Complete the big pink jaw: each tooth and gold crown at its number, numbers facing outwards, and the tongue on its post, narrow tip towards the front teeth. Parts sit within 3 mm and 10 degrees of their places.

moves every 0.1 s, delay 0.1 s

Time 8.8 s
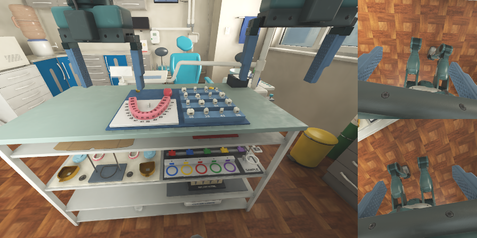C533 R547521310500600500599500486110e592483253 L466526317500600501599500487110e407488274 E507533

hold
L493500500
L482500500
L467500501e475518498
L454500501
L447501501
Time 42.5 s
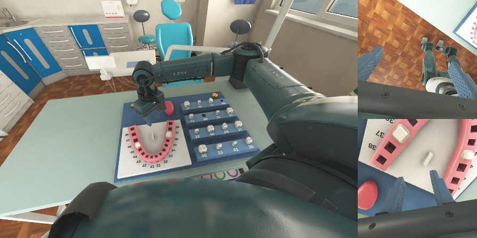C548 R477608343500600500440500420042e549545338 L389520261499600501587500549110e383497193 E470548

R530500537500481499500
R529500537500481500500
R529500537501482500500
R529501536501482500500
R530500537500481500500
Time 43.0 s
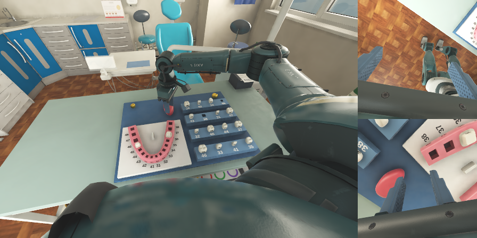C548 R493608363500600500470500405042e561544337 L389520261499600501587500549110e383497193 E470548

R530500537500482500500
R529500536500482500500
R528504534501482500500
R526509532501482500500
R519513524500485500500
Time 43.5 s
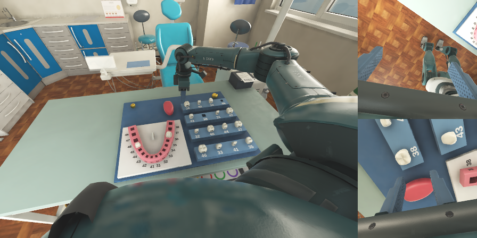C548 R509610382499600500503500400042e567545336 L389520261499600501587500549110e383497193 E470548

R510516512500490500500
R503512504501494499500
hold
R499501500
hold
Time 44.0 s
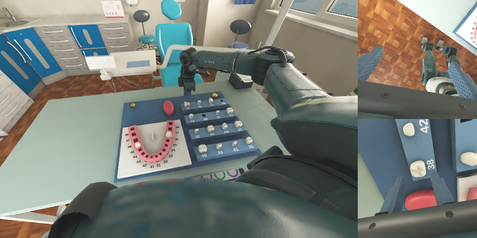C548 R513615387500600500517500401042e566547336 L389520261499600501587500549110e383497193 E470548

hold
R500503500
R501509499500500501500
R501516499
R501520499
R500519499
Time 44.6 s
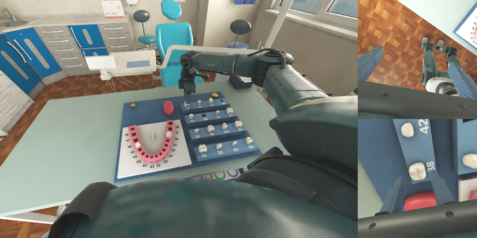C548 R513619386499600500517500401042e566549335 L389520261499600501587500549110e383497193 E470548

R500515499
R500509500
hold
hold
R500500500499500500476
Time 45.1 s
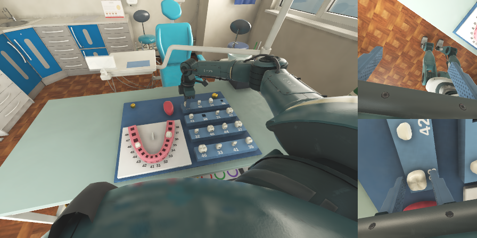C548 R513625386499600500517500401042e565552335 L389520261499600501587500549110e383497193 E470548

hold
R500500500500500500500
hold
hold
hold
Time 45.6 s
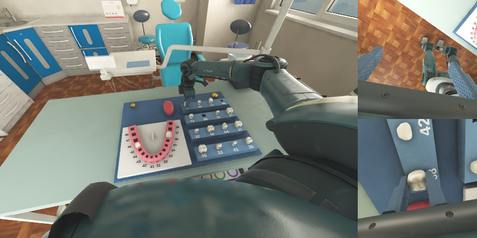C548 R513625386499600500517500401028e565552335 L389520261499600501587500549110e383497193 E470548

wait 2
R500490500
R499479500
R499470499500496500500
R498468497500491500500e506483500
R496472494500486500500
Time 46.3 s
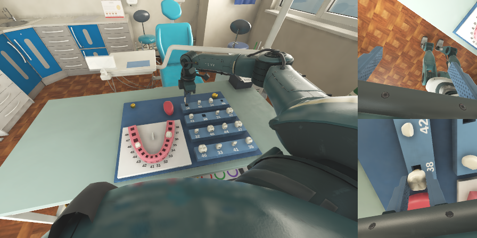C548 R513616386499600500521500402028e566549335 L389520261499600501587500549110e383497193 E470548

R495478490500483500500
R492484486500481500500
R490487484500481500500
R489492482499481500500
R489496480499481500500
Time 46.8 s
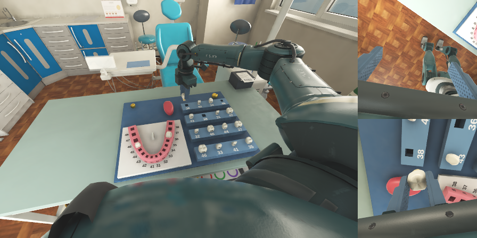C548 R509606379499600500552501415028e569543335 L389520261499600501587500549110e383497193 E470548

R489498480500482500500
R488499479500482500500
R488500480500481500500
R488500480500481500500
R489500479500481500500
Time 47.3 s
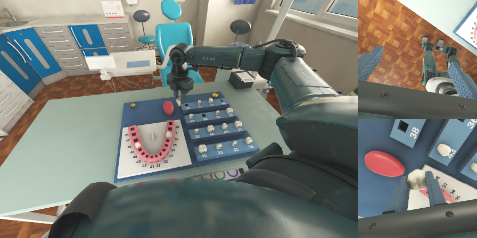C548 R503605368500600500579500438028e569543335 L389520261499600501587500549110e383497193 E470548

R489499479500482500500
R488499480500482500500
R488500480500481500500
R489501480500481500500
R489504480500482500500
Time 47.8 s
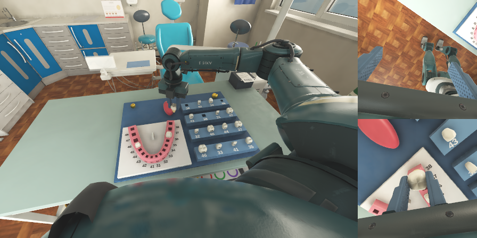C548 R496605357500600500595500470028e568543335 L389521261499600501587500549110e383497193 E470548

R491510484500483500500
R493516488499484500500e495504501
R496519493499490500500e495504501
R498519497500496500500
R500512499
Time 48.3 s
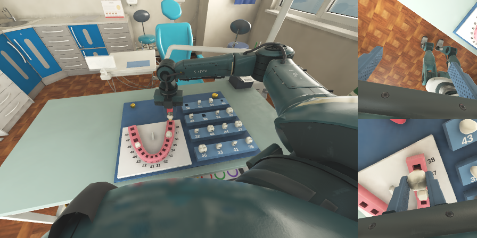C548 R492612350500600500600500495028e564544336 L389520261499600501587500549110e384497193 E470548

hold
hold
R500500500
R500501500
R500503500
R499504499
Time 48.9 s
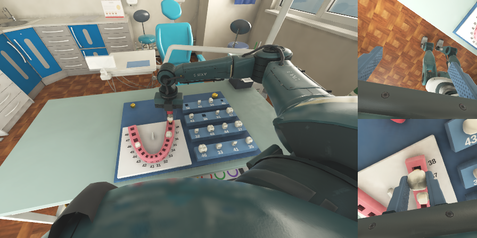C548 R492614350500600500600500495028e564546336 L389520261499600501587500549110e384497193 E470548

R499505499
R499506499501500499500
R500506500
R500505500500500500500
R500505500
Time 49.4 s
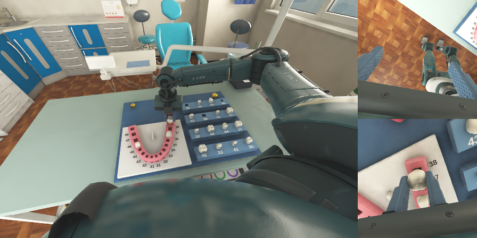C548 R492617350501600501600499495028e563547336 L389520261499600501587500549110e384497193 E470548

R500505500
R500506500
R500506500
R500506500
R500505500
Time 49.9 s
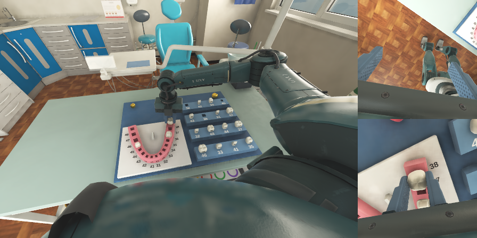C548 R492620350500600500600500495028e563548336 L389520261499600501587500549110e384497193 E470548

R500505500
hold
hold
R500500500500500500510
R500500500500500500509
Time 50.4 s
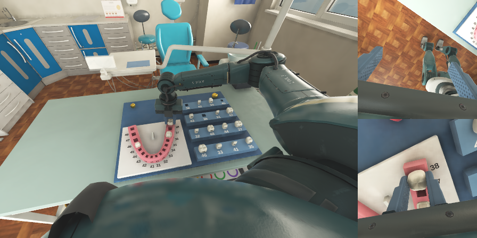C548 R492622350500600500600500495028e563549336 L389520261499600501587500549110e384497193 E470548

hold
hold
hold
R500493500
R500484500
R503474503500503500500
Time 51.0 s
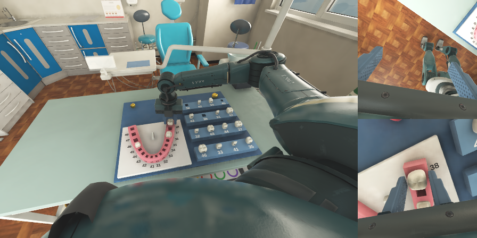C548 R492621350500600500600500495037e563549336 L389520261499600501587500549110e384497193 E470548

R508467506500507500500
R516473512500511500500
R523487518500515500500
R527497522500518500500
R528500522500519500500
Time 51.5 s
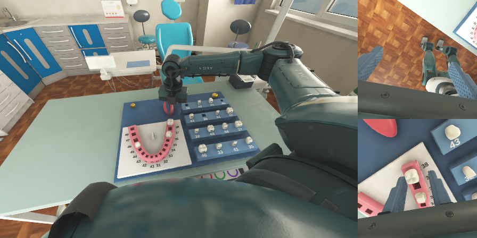C548 R498608355500600501598500480037e569544335 L389520261499600501587500549110e384497193 E470548

R528500521500519500500
R527500521500518500500
R528500522500518500500
R528501521500518500500e512497495
R528501521500518499500e511497495
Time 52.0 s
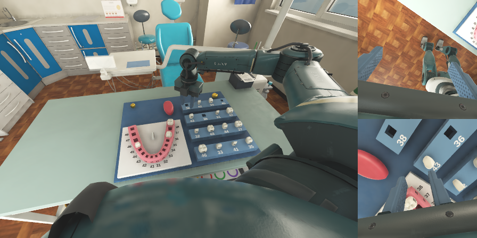C548 R514608366500600500585500447037e579544331 L389520261499600501587500549110e384497193 E470548

R528500522500518500500e509499496
R528500522500518500500e510499495
R527500521501518500500
R527500522501518500500
R528500522500518500500
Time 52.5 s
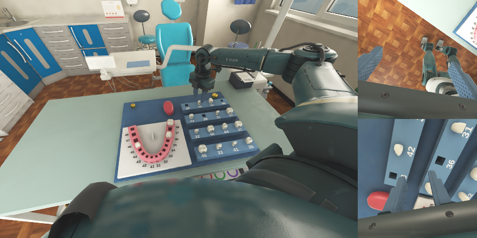C548 R529609378500600500562500422037e584543329 L389521261499600501587500549110e383497193 E470548

R528500521500518500500
R528500521500518500500
R525505520500518500500
R522512517500517500500
R515515512501514499500
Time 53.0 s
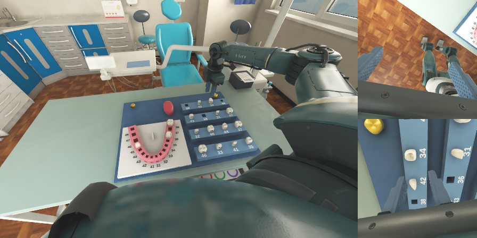C548 R544609389499600500532500405037e585544328 L389521261499600501587500549110e383497193 E470548

R507514506501509499500
R502509501500505500500
R501504500
hold
hold
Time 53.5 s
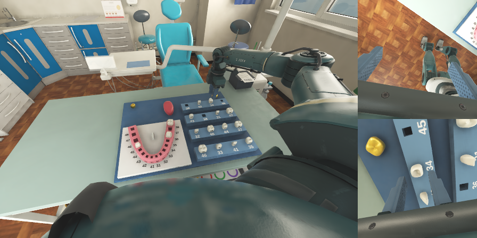C548 R548615392499600500517500401037e584546328 L389521261499600501587500549110e383497193 E470548

R498505500
R498511500
R499518500
R499521500
R499518500
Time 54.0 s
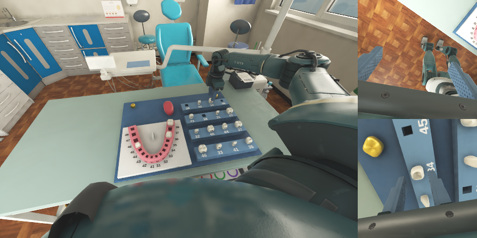C548 R548619392500600500517500401037e583548329 L389521261499600501587500549110e383497193 E470548

R500513499
R500507500
hold
R500500500
R500499500500500500476
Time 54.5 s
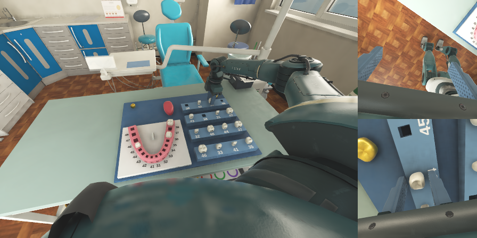C548 R547626392500600500517500401037e582550329 L389521261499600501587500549110e383497193 E470548

hold
hold
hold
hold
hold
R500490500
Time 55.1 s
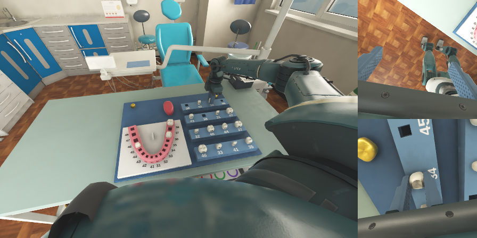C548 R547625392500600500517500401021e582550329 L389521261499600501587500549110e383497193 E470548

R499478499500499500500
R496465496500496500500
R492457491500492500500
R483463478500487500500e512484495
R474477467500484500500e512487494
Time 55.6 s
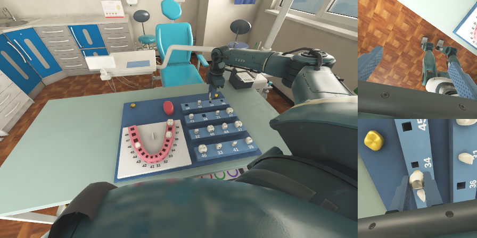C548 R546612390499600500523500403022e585545328 L389521261499600501587500549110e383497193 E470548

R468489460500483500500
R466496458499483500500
R466500457499483500500
R466501457499483500500
R466500457499483500500
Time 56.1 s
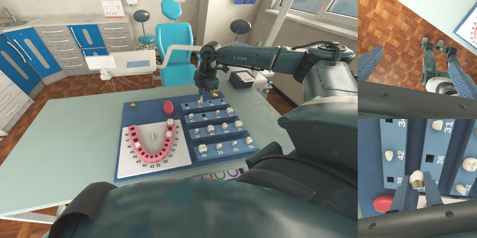C548 R529605370500600501552501415022e589541326 L389520261499600501587500549110e384497193 E470548

R465500457500482500500
R466500457500482500500
R466500457499483500500
R466499458499483500500e478499511
R465499457499483500500e473499512
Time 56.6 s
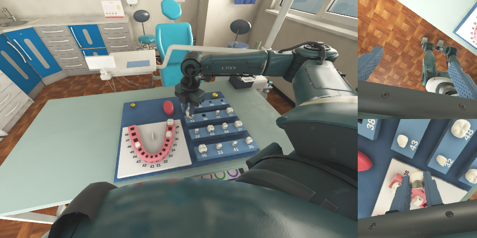C548 R510605347501600501577500436022e582542330 L389520261499600501587500549110e384497193 E470548

R466500457500483500500e469499512
R467502457500483500500
R469509461500483501500
R475517468499485501500
R486521481499491500500
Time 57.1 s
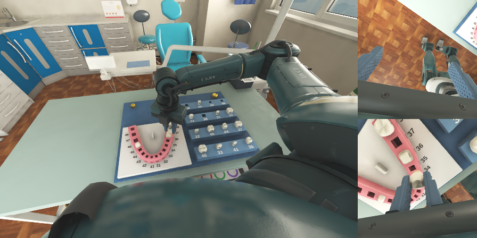C548 R492607324501600501593500464022e565544336 L389521261499600501587500549110e384497193 E470548

R495520493
R499513499
hold
hold
hold
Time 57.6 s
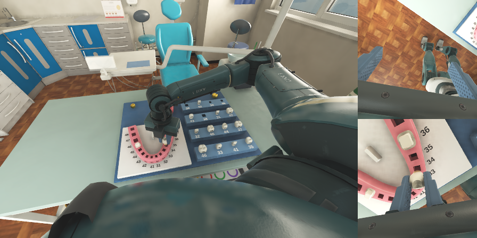C548 R488615320501600500596499472022e559548337 L389521261499600501587500549110e383497193 E470548

R501501501
R501503502
R500505502
R500506501
R500506500
R500506500
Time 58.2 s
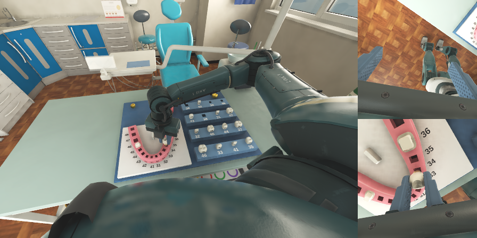C548 R488616320501600500596499471022e559549337 L389521261499600501587500549110e383497193 E470548

R500505500500500501500
R500505500
R501506500
R500506500
R500506500
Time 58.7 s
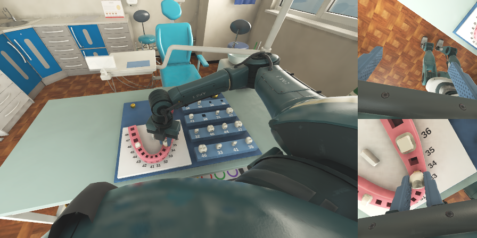C548 R488620320500600500596500472022e560550337 L389521261499600501587500549110e383497193 E470548

R500505500
R500505500
hold
hold
R500500500500500500510
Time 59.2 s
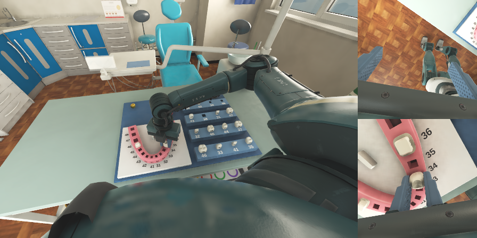C548 R488622320500600500596500471022e559552336 L389521261499600501587500549110e383497193 E470548

R500500500500500500509
hold
R500494500
R500484500500500500504
R503474500500503500500
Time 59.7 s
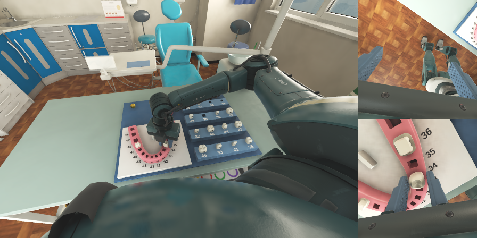C548 R488621320500600500596500472031e559551336 L389521261499600501587500549110e383497193 E470548

R510467500500507500500
R519473501500511500500e519484497
R528486501500515499500
R533496500500518499500
R535499500500519500500
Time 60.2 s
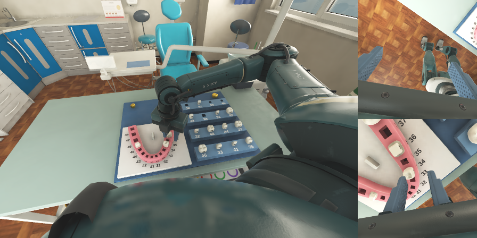C548 R496608320500600500590500457035e568544335 L389520261499600501587500549110e384497193 E470548

R535500500499519500500
R535500500499519500500
R534500500500518500500
R535500500500518500500
R535500500500519499500
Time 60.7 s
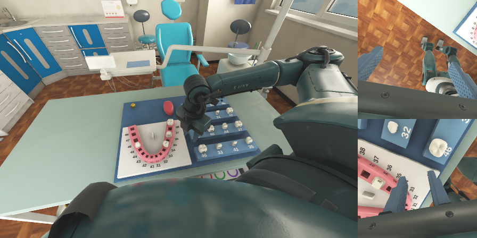C548 R515608320499600500569500428035e589544326 L389520261499600501587500549110e384497193 E470548

R535500500500519499500
R534500502500518500500
R534501504500518500500
R531505502500518499500
R528512499500518499500
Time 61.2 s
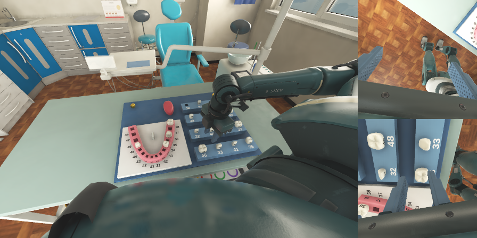C548 R534608320499600500540500408035e607542310 L389520261499600501587500549110e383497193 E470548

R520515498500515500500
R510515498500510500500
R503510499500505500500
hold
R500501500500501500500
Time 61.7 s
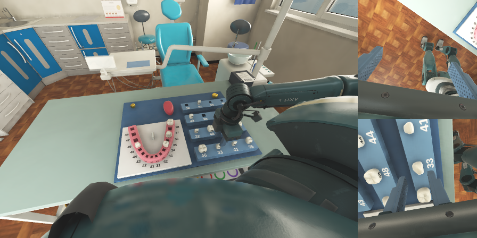C548 R542615319500600500518500402035e613542302 L389520261499600501587500549110e383497193 E470548

hold
hold
R500503500
R500509500
R500516499
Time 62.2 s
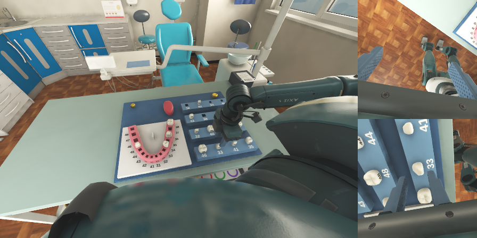C548 R542615319500600500517500401035e613542302 L389520261499600501587500549110e384497193 E470548

R501521499
R501521500
R500516500
R500510499
R500504500
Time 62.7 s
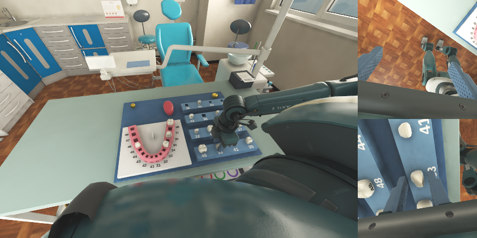C548 R542625319500600500517500401035e611543305 L389520261499600501587500549110e383497193 E470548

hold
R500499500500500500476
hold
R500500500
hold
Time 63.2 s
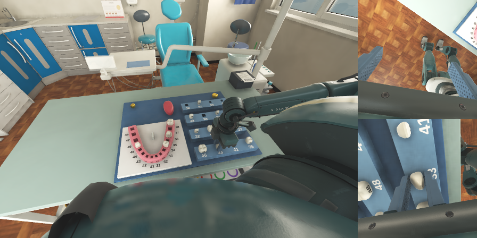C548 R543626319500600500517500401021e611544305 L389520261499600501587500549110e384497193 E470548

hold
hold
R500490500
R499478501
R496466502500496500500
R491460502499491500500
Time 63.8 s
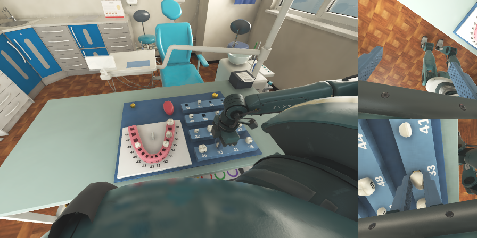C548 R542621319500600500517500401020e612543304 L389520261499600501587500549110e383497193 E470548

R479465502499486500500
R467475500500482500500
R459487496500481500500e466500540
R456495492500481500500
R456498492500481500500
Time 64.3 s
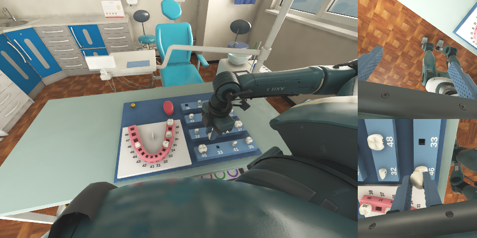C548 R529606319500600500543500410020e603542314 L389520261499600501587500549110e383497193 E470548

R454500493500481500500
R455500495500481501500
R455499495500481501500
R455499495500481501500e449499519
R455501495500481500500
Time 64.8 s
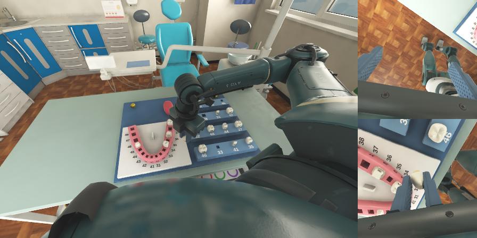C548 R505605316500600500572500430020e578544332 L389520261499600501587500549110e384497193 E470548

R460509496500482500500
R468518496500484501500
R481521498500490501500
R493520499
R499512500
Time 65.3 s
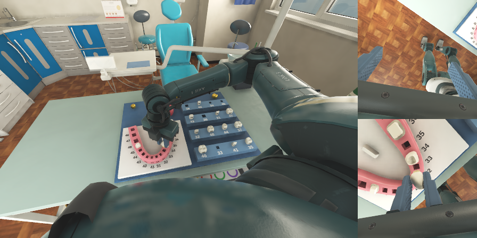C548 R486612315501600500589499455020e556548337 L389522261499600501587500549110e383498193 E470548

hold
hold
R500500500
hold
R500503500500499500500
R500505500
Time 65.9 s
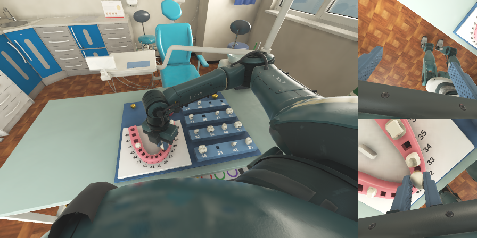C548 R486616315500600500589500455020e556550337 L389521261499600501587500549110e383498193 E470548

R501506500
R501506500
R500506500
R500505500
R500505500
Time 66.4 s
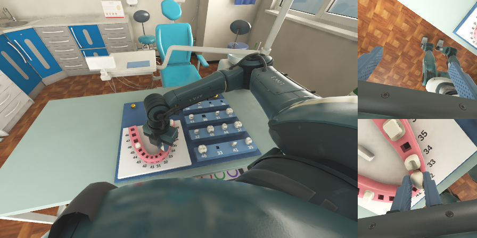C548 R486619315500600500590500455020e556551337 L389521261499600501587500549110e383498193 E470548

R500506500
R500506500
R500506500
R500506500
R500506500
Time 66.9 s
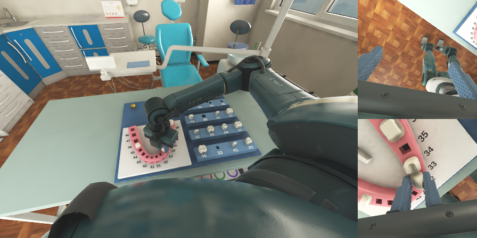C548 R486622315500600500590499455020e556553337 L389521261499600501587500549110e383498193 E470548

R500504500
hold
hold
R500501500500500500510
R500501500500500500509
hold
